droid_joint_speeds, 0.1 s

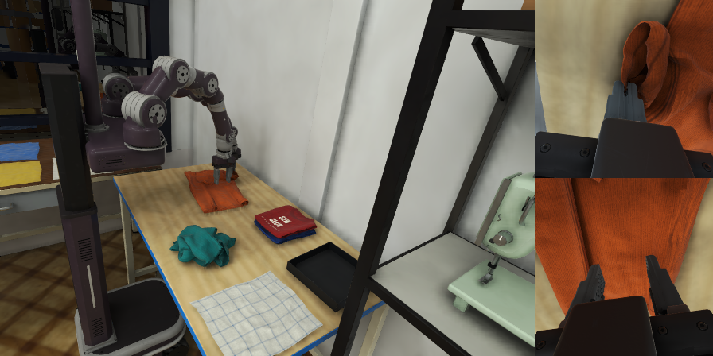R joints -24 45 48 61 0 26 -66, 443 -15 76, 0 0 -100, 100 -1 0, 51. L joints -3 87 -5 63 -1 28 -86, 593 158 34, 12 0 -99, -99 0 -12, 3. Torso joints 838. Base. Camera -194 -1191 711, 55 72 -41, 82 -56 11

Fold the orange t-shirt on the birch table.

[0.42, 0.04, -0.05, -0.02, 0.01, 0.06, -0.42, 0.49, 0.00, 0.00, 0.00, 0.00, 0.00, 0.00, 0.00, 1.00, 0.000, 0.000, 0.000, 0.00]
